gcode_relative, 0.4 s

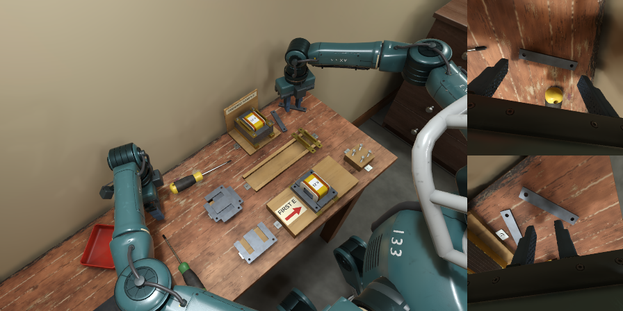R 593 -216 37, -1 1 -100, -31 -95 0, 28. L 596 304 43, -1 -1 -100, 94 -35 -1, 104. Base. Camera 143 298 787, 47 -28 -84, -61 -78 -9

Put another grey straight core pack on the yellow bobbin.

T2 G91 G1 X3.5 Y2.2 Z-11.3 A0.0 B0.0 C-0.4 S104.4
